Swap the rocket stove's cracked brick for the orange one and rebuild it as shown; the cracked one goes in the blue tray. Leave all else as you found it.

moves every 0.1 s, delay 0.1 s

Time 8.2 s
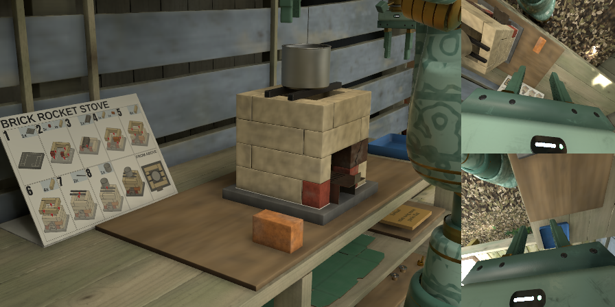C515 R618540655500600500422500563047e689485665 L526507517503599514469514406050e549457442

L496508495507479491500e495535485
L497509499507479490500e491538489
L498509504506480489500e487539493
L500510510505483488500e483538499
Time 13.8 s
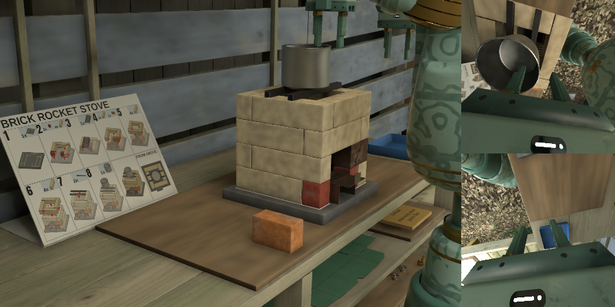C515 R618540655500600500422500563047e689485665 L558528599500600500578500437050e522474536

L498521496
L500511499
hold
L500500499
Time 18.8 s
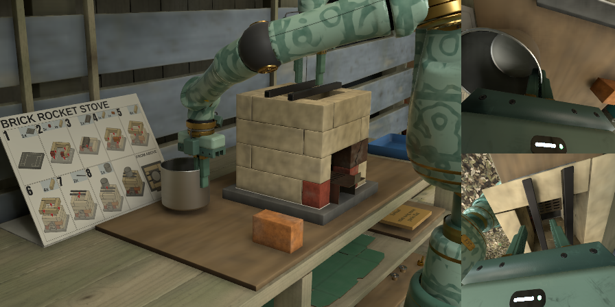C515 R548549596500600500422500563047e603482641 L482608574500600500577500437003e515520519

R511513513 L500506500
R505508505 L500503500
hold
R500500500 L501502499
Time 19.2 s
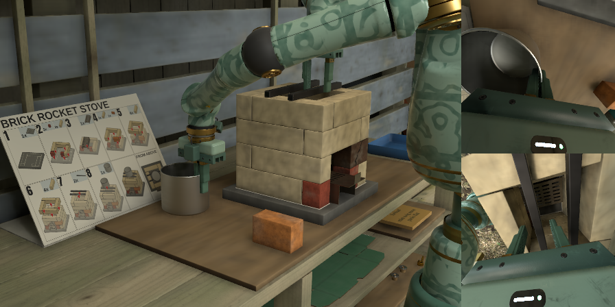C515 R553554602500600500422500563047e608485647 L481611574499600500578500437003e516522520

R500500500500500500460 L501503499500500500540
R500500500500500500460 L501503499500500500540
R500499500500500500460 L501501500500500500530
R500499500500500500483
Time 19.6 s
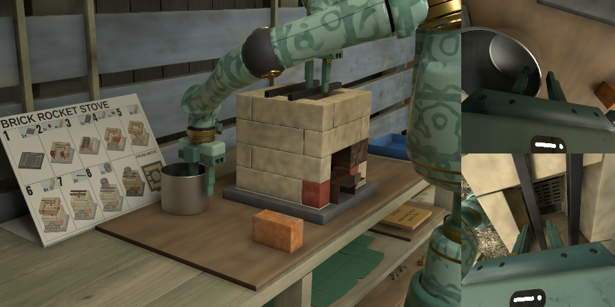C515 R553554602500600500422500563017e608485647 L481612574499600500577500437043e516522520

R501497500 L501497500
R501490499 L501489500
R502482501 L500479499
R509482509 L500467499
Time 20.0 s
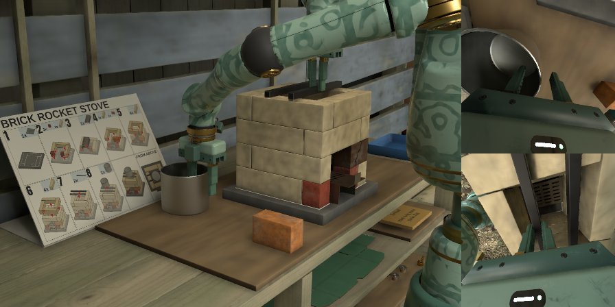C515 R553553602500600500422500563016e608484647 L482610574499600500578500437050e515521520

R517486519 L501458500500500499496
R526491529 L502454503
R532495536 L505454507
R534497539 L511455512
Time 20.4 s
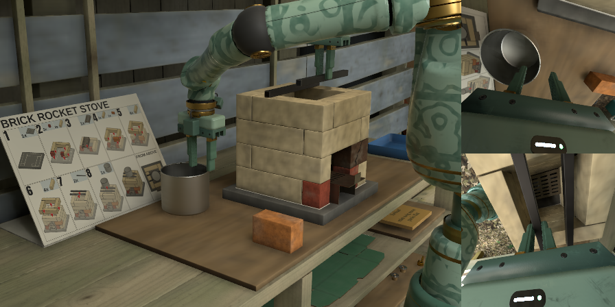C515 R560547610499600500422500563016e616480653 L482593575500600500577500437046e511511514

R535497539 L516458515
R535498539 L520460517
R535499539 L522461518
R535500540 L522462518
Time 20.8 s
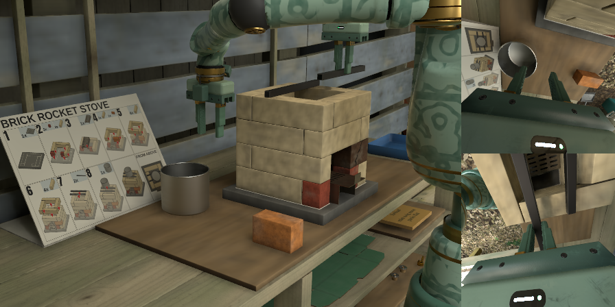C515 R575546626499600499422500563016e636479664 L488574581500600500578500437046e510500515

R535501540 L522462519
R534502538 L523463520
R532506535 L524465520500500500500
R526515529 L527469523
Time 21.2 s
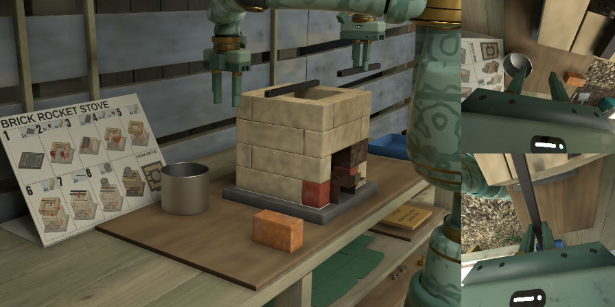C515 R591547643499600499422500563016e658480669 L498558589500600500578500437046e511491519

R520525521 L530475525e508489521
R515537513 L534483526e509494523
R510546508 L537488526500499500500e510497524
R507550504 L539493525e511499524
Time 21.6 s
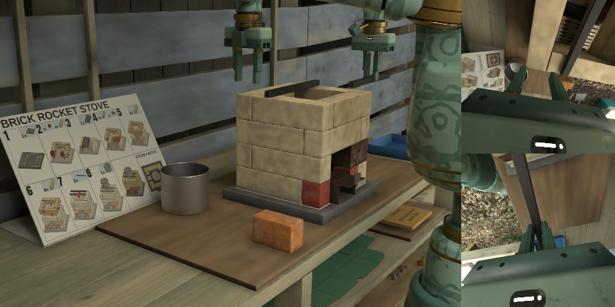C515 R600558653500600499422500563016e668486670 L512547600500600500578500437046e515485528

R507551502 L540496524e513498527
R506550502 L540498524e514500525
R505551501 L541500524
R505551501 L540502524
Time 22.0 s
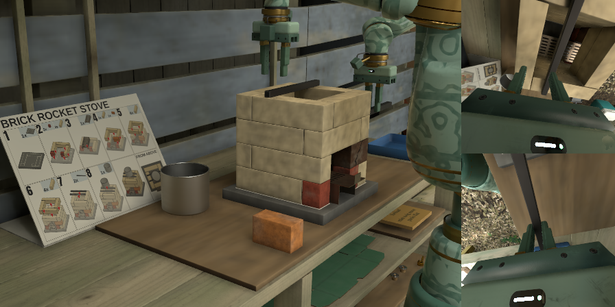C515 R604580654501600500422501563016e667496670 L529545611499600500578500438046e521485539

R505551500 L537503523
R505550500 L531503519
R504547500500500501500 L523504514
R503539500 L512503507
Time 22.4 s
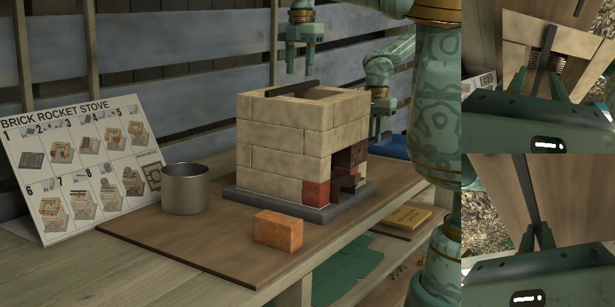C515 R606603655501600500422501563016e663507670 L545546620499600499578500438046e529486550

R502529500 L504500502
R501515500
hold
hold
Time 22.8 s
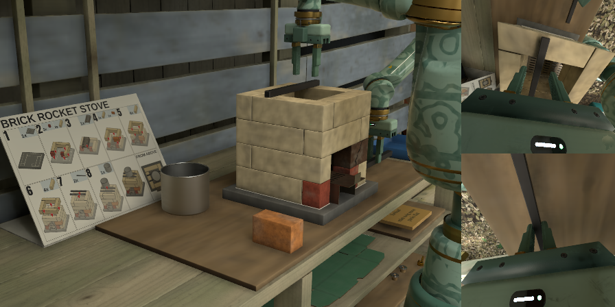C515 R607617655500600500422500563016e660514668 L548547622500600500578500438046e531487552

hold
R500499499
hold
L500500499
L500500498
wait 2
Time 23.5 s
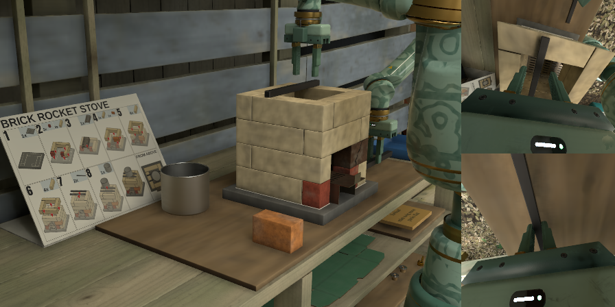C515 R607617655500600500422500563016e660514668 L548547622500600500578500438046e530487552

hold
R500504500 L495502493
R500509500 L489505486
R499511499 L484508479
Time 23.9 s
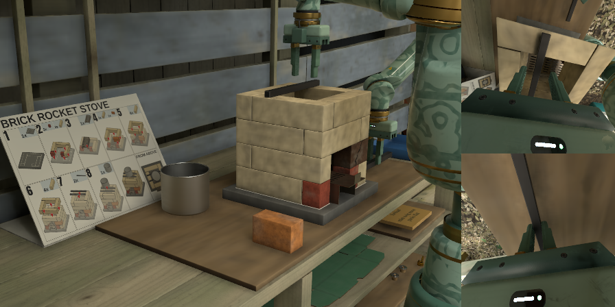C515 R607618655500600500422500563016e660515668 L547548620500600500578500438046e529487551

R500512500 L482511476
R500510500 L486513479
R501507500 L491513486
R501503500 L496508494
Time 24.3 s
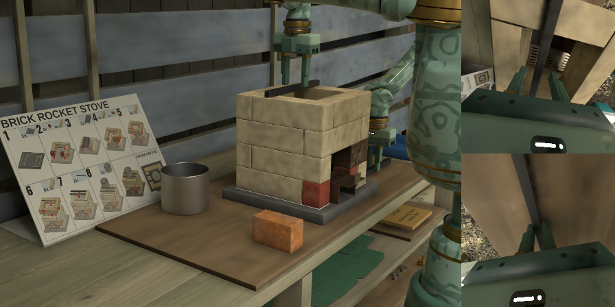C515 R607623655500600500422500563016e658518667 L540553611500600500578500438046e522489542

L499502498
hold
R500500500500500500530 L501500500500499500460
L501500500500499500460
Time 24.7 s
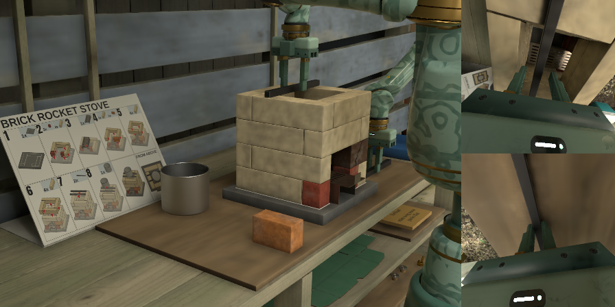C515 R607624655500600500422500563016e658519667 L539554610500600500578500438046e521490541

L500499500500500500460
L500499499500500500485
R500497499 L500497499
R499487499500502500500 L501489500
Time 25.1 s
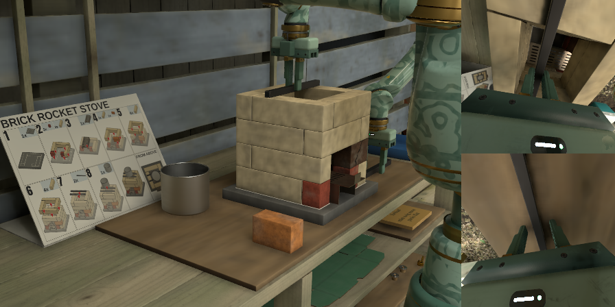C515 R607624655500600500422500563046e657519667 L539554610500600500579500438015e521490541

R498475499500505500530 L499481498
R493466498500510500500 L494481486500495500500
R488461497500515500500 L488486473500489500500
R484459496500518500500e497481504 L481491462500484500500
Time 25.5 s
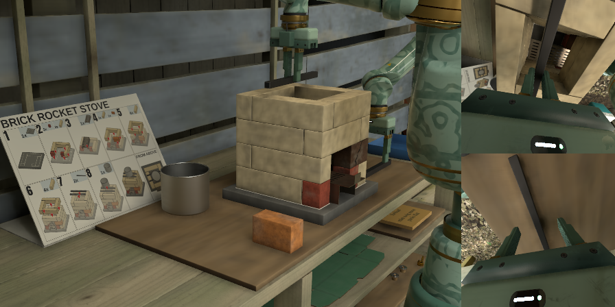C515 R605612655500600500430500571076e660514668 L537548607499600500582501442015e520486538

R483460495500519499500 L478494455500482499500
R482461495500519499500 L477495453499481499500
R482461496500519500500 L476495453499481500500
R482462496500519500500 L476497453499481500500
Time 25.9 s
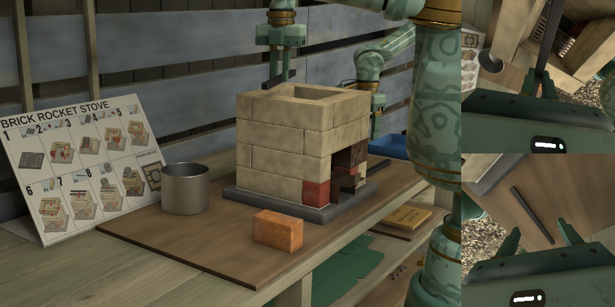C515 R597595653500600500453500588076e658506670 L527545588500600500594500467015e512485520

R482462496500519499500 L477499452499481500500
R481462496500518499500 L476502453499481500500
R481461496500518500500 L477505455500481500500
R481462496500519500500 L482511461500482500500
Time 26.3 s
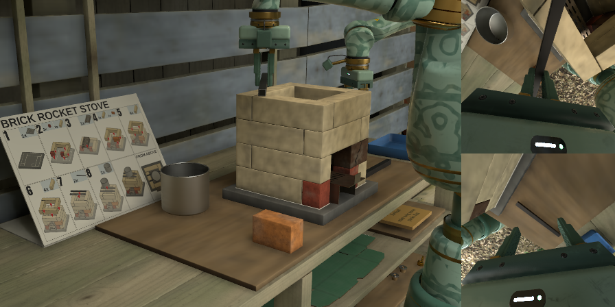C515 R588578652500600500480500598076e655500670 L516546568500600500600500495015e509486499

R481463496500519500500 L487519468499483500500
R479463495500518500500 L494533478499483500500
R478464494500518499500 L501544488500483500500
R476467492500519499500 L505551495500482500500
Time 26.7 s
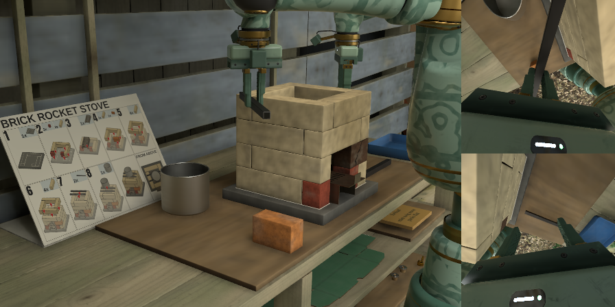C515 R579561650500600500509500600076e649494669 L511557556500600500598500522015e509492485

R474470490500519500500 L507553498500482500500
R471477487500518500500 L509553500500482500500
R468485483500518500500 L510553502501482500500
R466494480500518500500 L509553503501482500500
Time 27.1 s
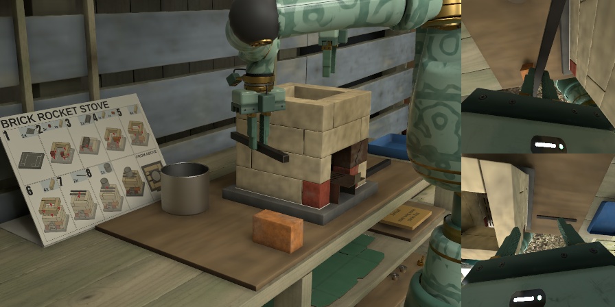C515 R567549645500600500537500593076e637488666 L514581555500600499588500548015e510504486

R467499479500518500500 L508553503501482500500
R472504483501516501500 L508553502500483500500
R478508487501513501500 L508551502500483500500
R487507492500507501500 L507542502501486501500
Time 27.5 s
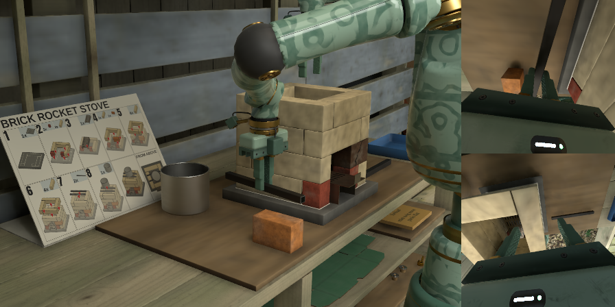C515 R553550638501600500559499580076e623489659 L518605556501600499572500569015e512519490

R495503497 L505531502501490501500
R499500500500501501500 L503516502
hold
R501500500500500500500 L500499500500500500500
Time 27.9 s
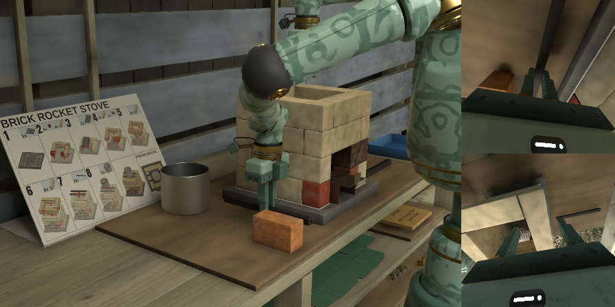C515 R550551636500600500563500577076e619491657 L519617557500600500563500578015e515528493

hold
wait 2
R506505495 L501504500
R512513491 L501509500
R517523488 L501511500
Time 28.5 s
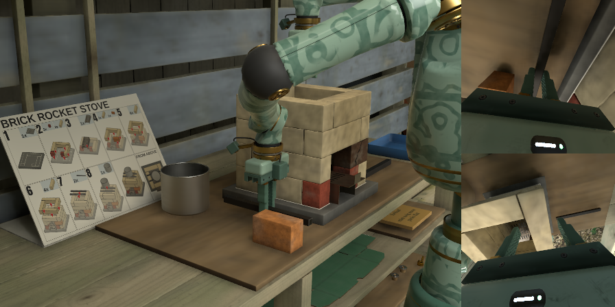C515 R551552636500600500563500577076e620492658 L519617557500600500563500578015e515528493

R518529487 L501511501
R512528491 L500510500
R506522495 L500507500
R503512498 L500503500
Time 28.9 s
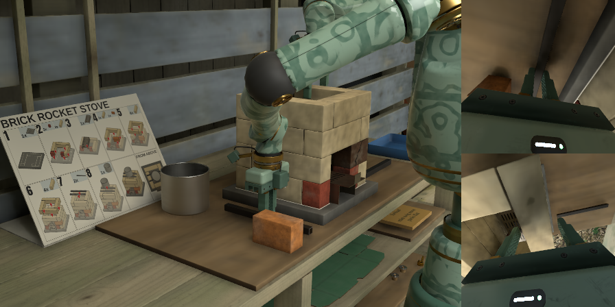C515 R557564631500600500563500578076e623498659 L520623557500600500563500578015e516531495

hold
hold
R501500499500499500460 L501499500500500500530
R500500499500499500460
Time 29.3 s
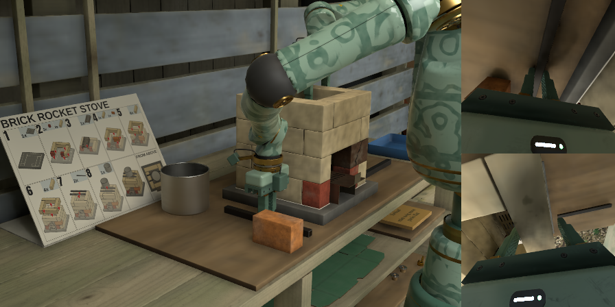C515 R558567630500600500563500578076e623500659 L519624557500600500563500578015e517531495

R500499500500500500460
R500499500500500500460
R500498500500500500490 L500498500
R500492503500500500490 L498487500
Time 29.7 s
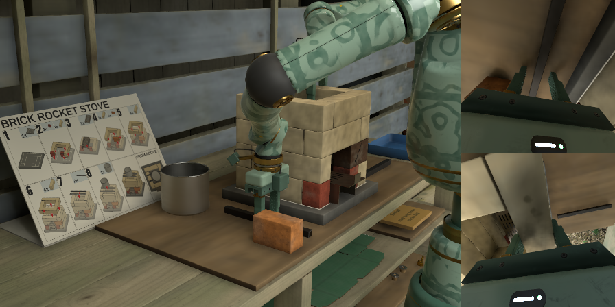C515 R558567630500600500563500578049e623500659 L520623557500600500563500578045e517531495

R500486506500500500490 L497474501500500500530
R502483511 L495460502
R505483517 L494450503
R509487526 L494445504
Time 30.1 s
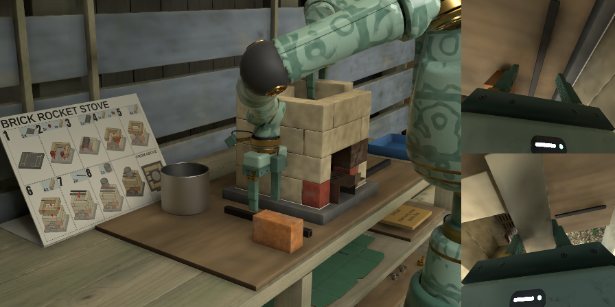C515 R559562634500600500562500578049e624498660 L518610558500600500563500578075e514526493

R512495532 L495445504
R513505530 L496444504
R512514525 L496444504
R510524521 L497444506
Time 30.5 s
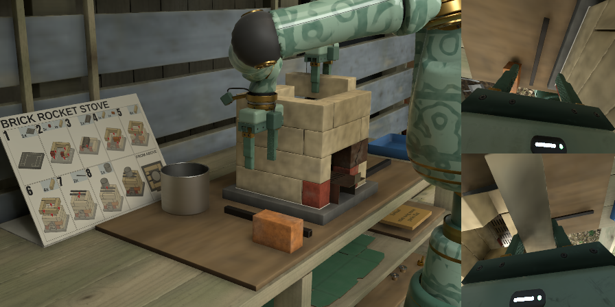C515 R564562647500600500562500578049e632496664 L515586560500600500563500578075e511514490

R508532518 L498445508
R506537516 L499445510499500500500
R504539514500500501500 L501447512
R503539513 L506455518
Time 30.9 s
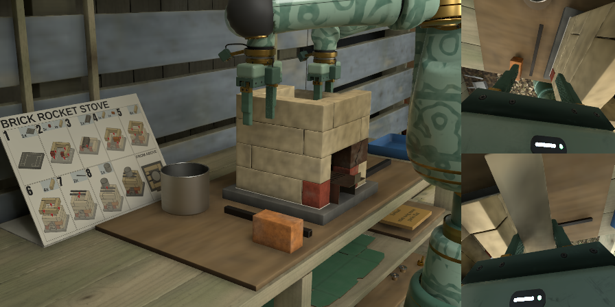C515 R567578655501600500562500578049e636503665 L515562564500600500563500578075e509502491

R503539512 L512466524
R502540510 L519478534
R501540508 L524489541
R499539506 L524500539
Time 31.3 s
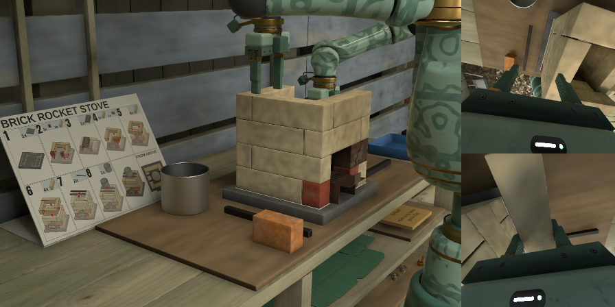C515 R569596660500600500562500578049e635513664 L521549576500600500563500578075e508495503

R497536503 L519507531
R496529500 L511507518
R496520498 L505504507
R497509498
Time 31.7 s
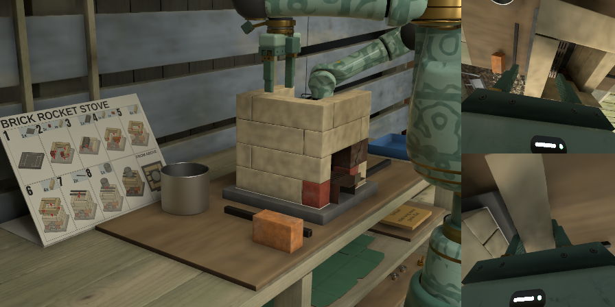C515 R568612662500600500562500578049e632523659 L528551588500600499563501578075e511496517

hold
hold
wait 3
R500497499
hold
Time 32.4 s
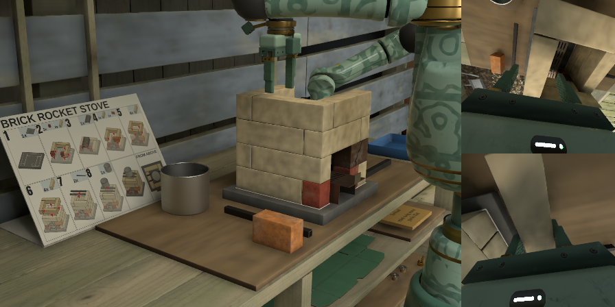C515 R567614661500600500562500578049e631525658 L528551588500600500563500578075e511496518

hold
R500498499
hold
R500499499 L502500499
R500503500 L506506495
R501508500 L511513491
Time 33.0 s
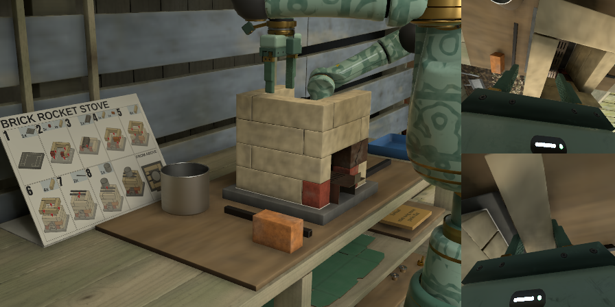C515 R567614661500600500562500578049e631525658 L529551588500600500563500578075e511496518

R501512500 L515522489
R501513500 L516529489
R500510500 L512528492
R500506499 L506521496
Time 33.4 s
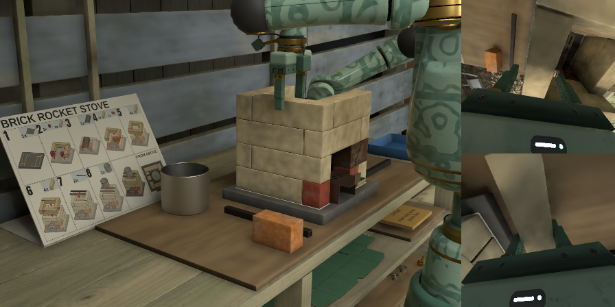C515 R567620661500600500562500578049e629528655 L535562583500600499563500578075e510502516

R500502500 L502511498
L501504499
hold
R501502500499500501527 L500499500500500500460
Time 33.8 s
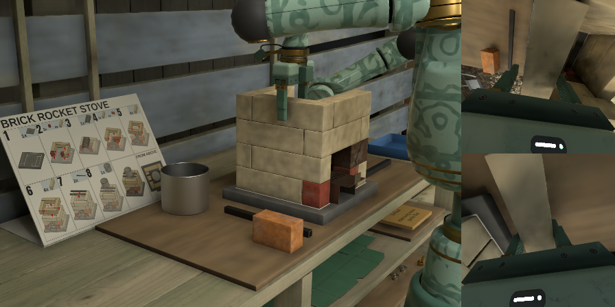C515 R567621661501600501562499578049e629529654 L536567582500600500563500578075e511506515

L500499500500500500460
R501502500500500500500 L500499500500500500460
L501500500500500500490
R500497499 L501498499500500500490
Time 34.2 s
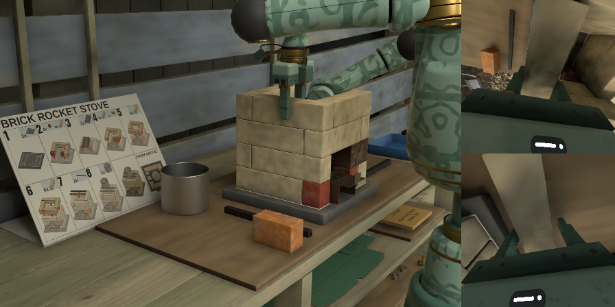C515 R567621661500600500562500578076e629529654 L536567582500600500563500578049e511506515

R500487500 L501491496500500500490
R501475500 L500484493500501500500
R502461499500497500500 L498481486500504500500
R504452497500493500500 L495483479500509500500
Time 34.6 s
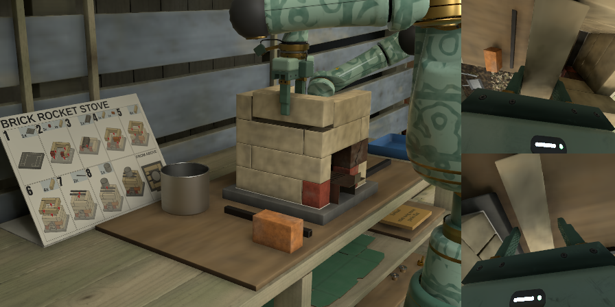C515 R567614661500600500562500579076e630526657 L535563580500600499564500577049e510504514

R506451495500488500500 L489488472500513500500
R508455492499484499500 L484494469500515500500
R508458489499481499500 L479498470500516500500
R507459487500481500500 L476502473500517500500
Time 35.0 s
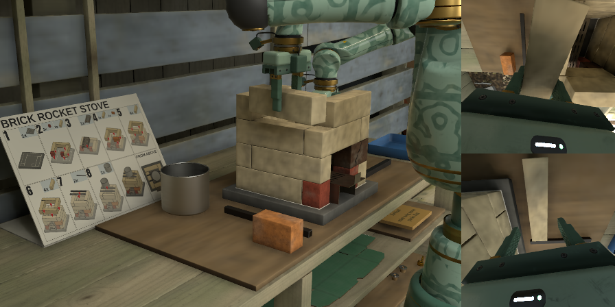C515 R569593659500600500545500589076e636513664 L529559568500600500578500562049e508499501

R506459486500481500500 L475507477500517500500
R506459484499481499500 L475511480500516501500
R504460481499481499500 L475516483500516501500
R501462478500482499500 L475520486500516500500
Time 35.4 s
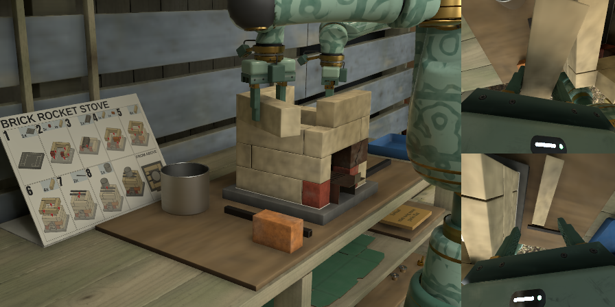C515 R571576652499600500518500598076e640502667 L518564559500600500592500540049e509499489

R497466473500482499500 L477523488500517500500
R494469469500481499500 L478524490500517501500
R493471466500481499500 L478524490500516501500
R493473465499481500500 L478524491500516500500
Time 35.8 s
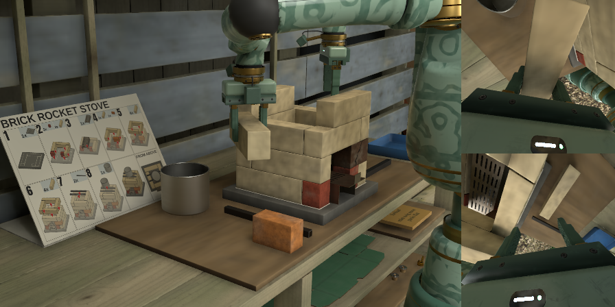C515 R569561640500600501490499599076e636493666 L507575554500600500599500515049e510502484

R493475464499482500500 L478525491500517500500
R494478462500482500500 L478525492500517501500
R496484460500482500500 L479525492500516501500
R498489458500482500500 L479526492500516500500
